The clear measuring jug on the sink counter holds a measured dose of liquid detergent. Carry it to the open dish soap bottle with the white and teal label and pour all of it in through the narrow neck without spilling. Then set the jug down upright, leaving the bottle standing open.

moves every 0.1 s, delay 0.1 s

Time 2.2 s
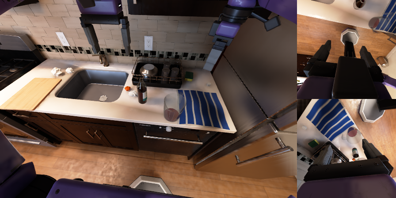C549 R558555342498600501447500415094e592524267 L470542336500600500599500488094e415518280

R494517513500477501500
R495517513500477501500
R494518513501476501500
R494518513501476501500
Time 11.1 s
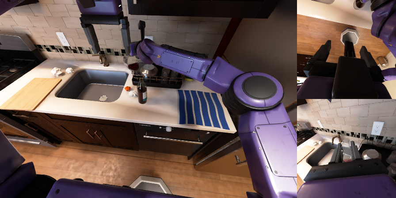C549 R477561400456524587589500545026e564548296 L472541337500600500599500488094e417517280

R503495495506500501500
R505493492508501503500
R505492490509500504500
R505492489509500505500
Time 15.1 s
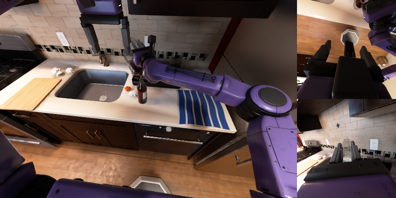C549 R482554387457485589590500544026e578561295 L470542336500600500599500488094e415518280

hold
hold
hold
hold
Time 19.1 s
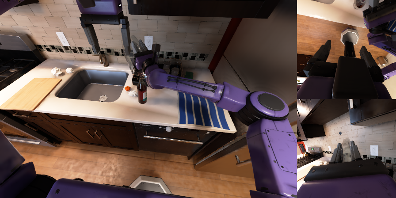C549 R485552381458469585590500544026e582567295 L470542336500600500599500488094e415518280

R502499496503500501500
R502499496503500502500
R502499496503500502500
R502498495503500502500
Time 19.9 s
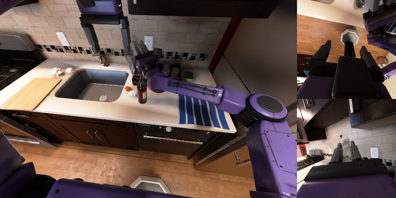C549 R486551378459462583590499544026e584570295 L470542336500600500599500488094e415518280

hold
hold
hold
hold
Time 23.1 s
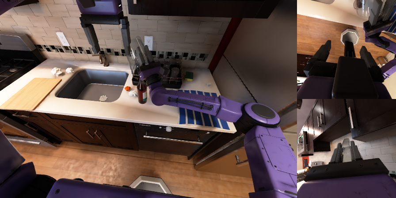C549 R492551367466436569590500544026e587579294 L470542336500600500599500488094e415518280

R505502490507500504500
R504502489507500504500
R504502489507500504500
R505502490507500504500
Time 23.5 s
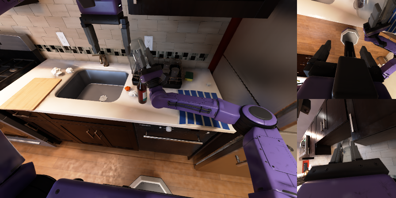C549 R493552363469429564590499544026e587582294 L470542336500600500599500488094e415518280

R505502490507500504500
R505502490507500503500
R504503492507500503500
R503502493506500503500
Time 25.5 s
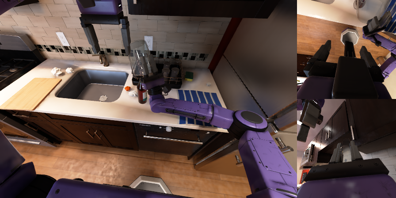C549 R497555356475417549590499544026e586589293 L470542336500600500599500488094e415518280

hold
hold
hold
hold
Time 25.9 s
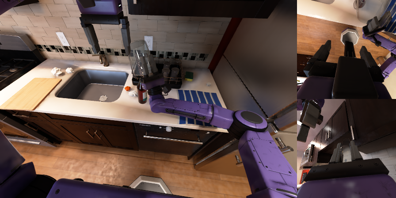C549 R497555356476417549590500544026e585589293 L470542336500600500599500488094e415518280

hold
hold
hold
hold
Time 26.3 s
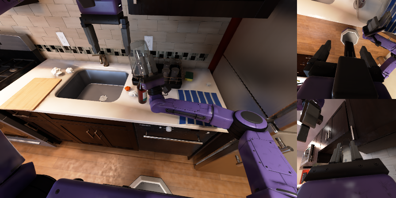C549 R497555356476417549590500544026e586589293 L470542336500600500599500488094e415518280

hold
hold
hold
hold
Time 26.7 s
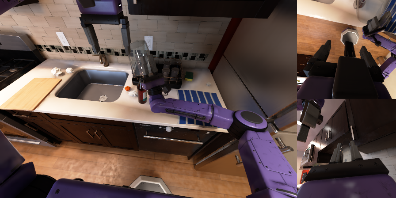C549 R497555356476417549590500544026e586589293 L470542336500600500599500488094e415518280

hold
hold
hold
hold
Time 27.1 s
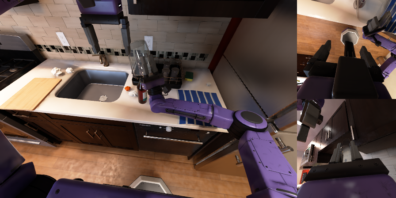C549 R497555356476417549590500544026e586589293 L470542336500600500599500488094e415518280

hold
hold
hold
hold
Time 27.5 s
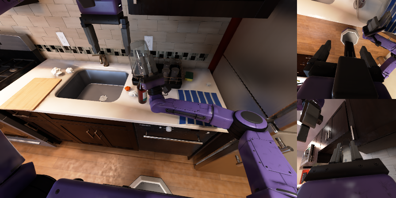C549 R497555356476417549590500544026e586589293 L470542336500600500599500488094e415518280

hold
hold
hold
hold
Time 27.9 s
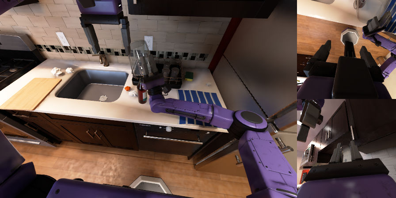C549 R497555356476417549590500544026e586589293 L470542336500600500599500488094e415518280

hold
hold
hold
hold
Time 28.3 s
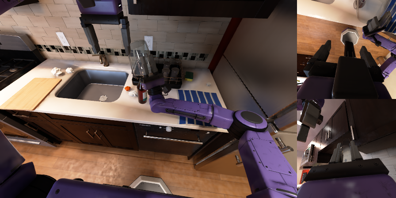C549 R497555356476417549590500544026e586589293 L470542336500600500599500488094e415518280

R498497505497500499500
R495494511493500497500
R492491518488500494500
R489489523484500492500
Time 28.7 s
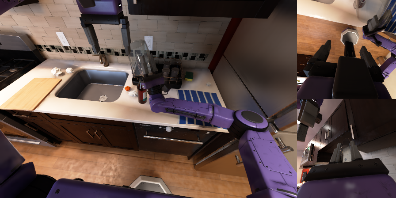C549 R496554358475419552590500544026e586587293 L470542336500600500599500488094e415518280

R487490526481500490500
R485491528480500490500
R485494530479500489500
R484496531479500489500e495477502 Le500500500
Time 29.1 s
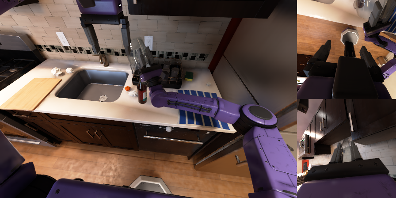C549 R492551366467434567590500543026e586580294 L470542336500600500599500488094e415518280

R484498531479500489500
R484501530479500490500
R484503530479500490500
R484505529478500490500
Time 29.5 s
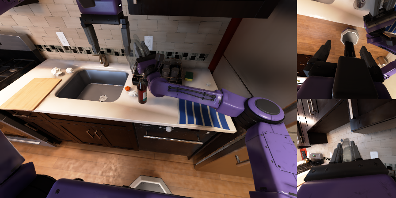C549 R487550377461457581590499543026e584572295 L470542336500600500599500488094e415518280

R485508529478500489500
R485510528478500489500
R486513528479500489500
R487514527479500489500
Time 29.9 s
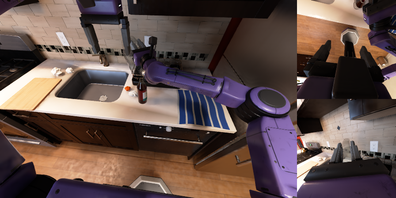C549 R481554388457487589590499544026e576559295 L470542336500600500599500488094e415518280

R488517526479500489500
R488517524479500490500
R490515520482500491500
R492512515485500493500
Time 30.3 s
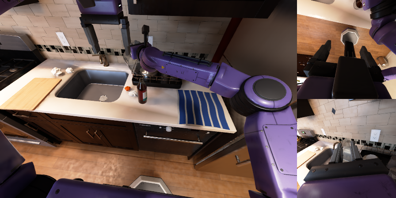C549 R477560397456515589590499544026e564549294 L470542336500600500599500488094e415518280

R495508509
R498503504496500498500
hold
hold
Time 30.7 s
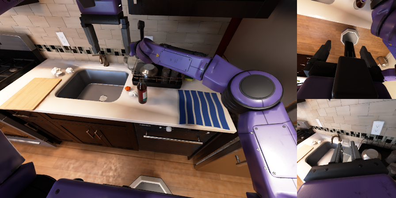C549 R475562400457526587590499544026e559548294 L470542336500600500599500488094e415518280

hold
hold
R500491502495501498500
R501483503491502496500
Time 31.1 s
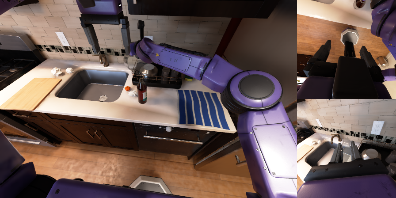C549 R475562400457526587590499544026e559548294 L470542336500600500599500488094e415518280

R506477501487504494500
R512479496485506493500
R521484491484509493500
R529490487484511494500
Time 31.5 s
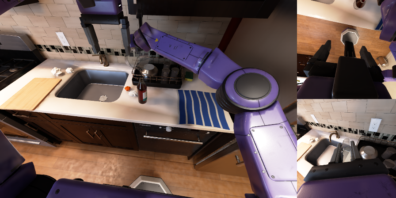C549 R477557401463539584591500541026e553545292 L470542336500600500599500488094e415518280

R535495483484514495500
R539498481484515495500
R541501480484516495500
R541503479484517496500
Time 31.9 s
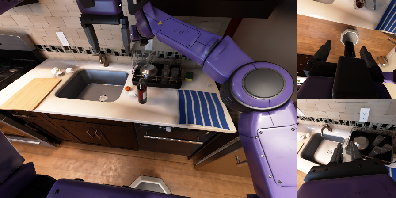C549 R488554396478557579596500527026e553539289 L470542336500600500599500488094e415518280

R543505478484518497500
R543506477484518498500
R544507476484518499500
R545508475485518500500
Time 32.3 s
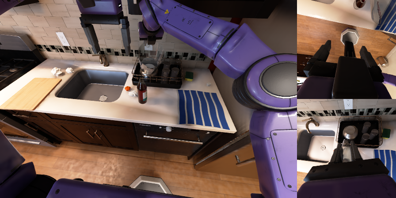C549 R503556388496573568600500506026e557533285 L470542336500600500599500488094e415518280

R545510475485519501500
R545511474485519501500
R544513474485519502500
R544515474485518502500
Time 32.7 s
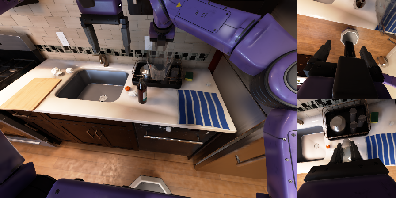C549 R517559379508584554599500485026e563529283 L470542336500600500599500488094e415518280

R544520474485518503500
R543524474485519504500e524496494
R543530474485519505500e527499494
R541536475486518506500
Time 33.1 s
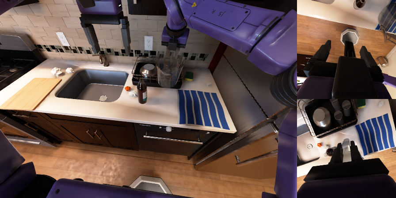C549 R531566370513592537594500465026e571528281 L470542336500600500599500488094e415518280

R538545476487517506500
R533552478488515506500
R527558482490512505500
R520561487492509504500
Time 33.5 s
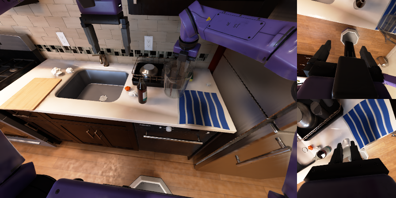C549 R542579363512597523586501449026e580530280 L470542336500600500599500488094e415518280

R513563491494506503500
R507564494496503503500
R503561496497501502500
R500558498
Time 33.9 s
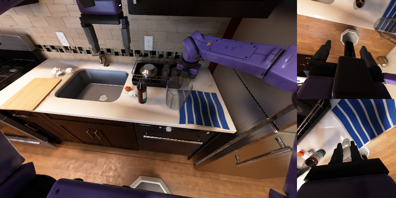C549 R548602360510599514581500442026e589540283 L470542336500600500599500488094e415518280

R499551499498500501500
R499544499
R500536499
R500529499
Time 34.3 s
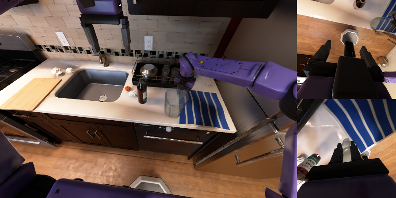C549 R548618360509599512581500442026e590545286 L470542336500600500599500488094e415518280

R500521499
R500515499499500501500
R500508499
hold
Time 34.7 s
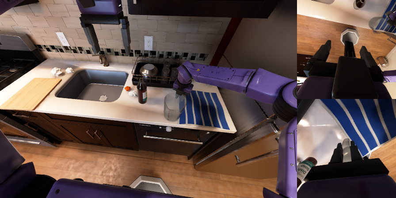C549 R548627359509599512581500442026e590549287 L470542336500600500599500488094e415518280

hold
hold
hold
hold
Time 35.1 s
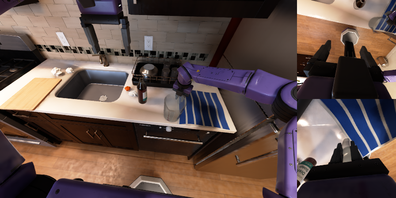C549 R548628359508599511581500442026e590550288 L470542336500600500599500488094e415518280

hold
hold
hold
hold
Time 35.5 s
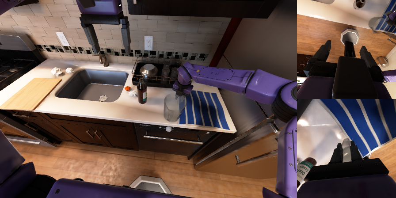C549 R548628359508599511581500442026e590550287 L470542336500600500599500488094e415518280

hold
hold
hold
hold
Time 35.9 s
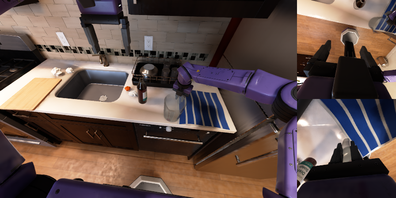C549 R548628359508599511581500442026e590550288 L470542336500600500599500488094e415518280

hold
hold
hold
hold
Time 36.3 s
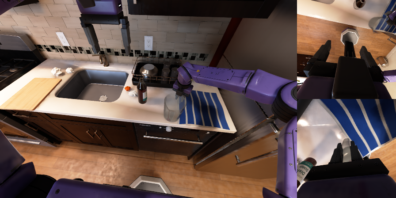C549 R548628359508599511581500442026e590550288 L470542336500600500599500488094e415518280

hold
hold
hold
hold
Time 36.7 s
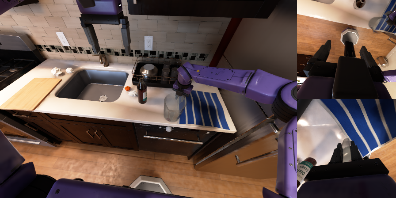C549 R548628359508599511581500442026e590550288 L470542336500600500599500488094e415518280

hold
hold
hold
hold
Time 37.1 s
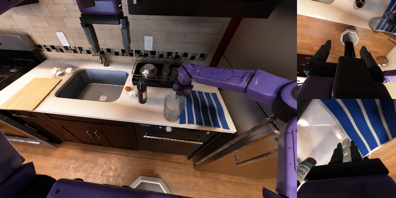C549 R548628359508599511581500442026e590550288 L470542336500600500599500488094e415518280

hold
hold
R500500500500500500530
hold
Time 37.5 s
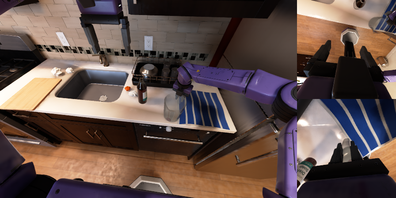C549 R548628359508599511581500442026e590550288 L470542336500600500599500488094e415518280

hold
hold
hold
R500494500
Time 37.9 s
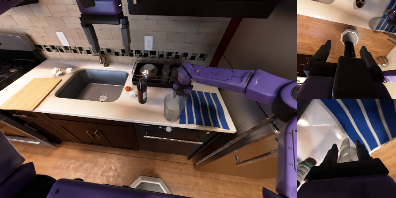C549 R548628359508599511581500442056e590550288 L470542336500600500599500488094e415518280

R499485499
R499473499
R499464498
R499456498
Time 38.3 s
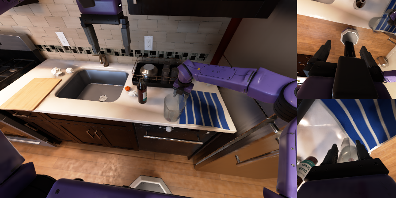C549 R548624359508599511581500442056e590548287 L470542336500600500599500488094e415518280

R498450498
R498450499
R498453499
R499460499
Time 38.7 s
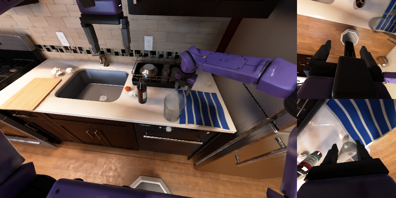C549 R547606359508599512581500442056e589540283 L470542336500600500599500488094e415518280

R499466498500500500538
R500474499
R500481499
R500489500
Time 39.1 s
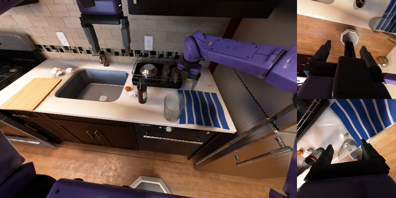C549 R547595358508599511581500442094e588536281 L470542336500600500599500488094e415518280

R500494500
hold
hold
hold
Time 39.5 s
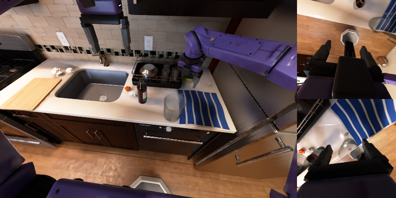C549 R547593358508599511581500442094e588535281 L470542336500600500599500488094e415518280

hold
hold
hold
hold
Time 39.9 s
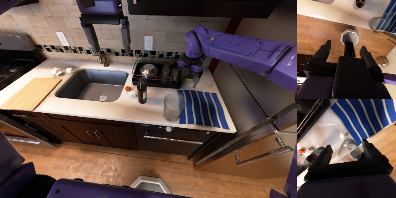C549 R547593358508599511581500442094e588535281 L470542336500600500599500488094e415518280

hold
hold
R500500500
hold
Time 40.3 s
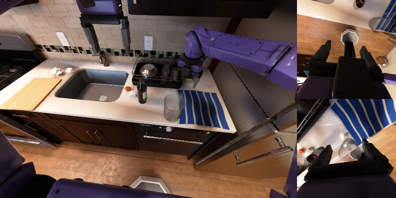C549 R547593358508599511581500442094e588535281 L470542336500600500599500488094e415518280

hold
hold
R500500500
hold
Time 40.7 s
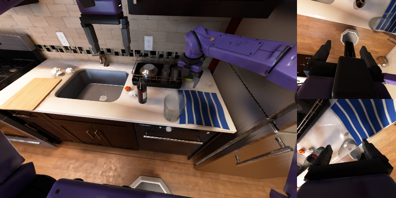C549 R547593358508599511581500442094e588535281 L470542336500600500599500488094e415518280

hold
hold
R500500500
hold
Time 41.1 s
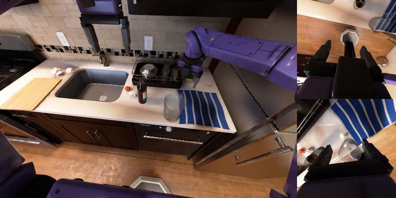C549 R547593358508599511581500442094e588536281 L470542336500600500599500488094e415518280

hold
hold
hold
hold
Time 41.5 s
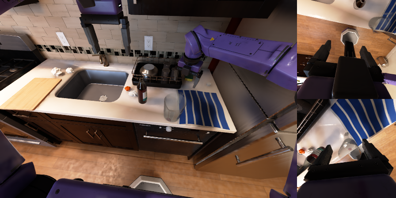C549 R547593358508599511581500442094e588536281 L470542336500600500599500488094e415518280

done
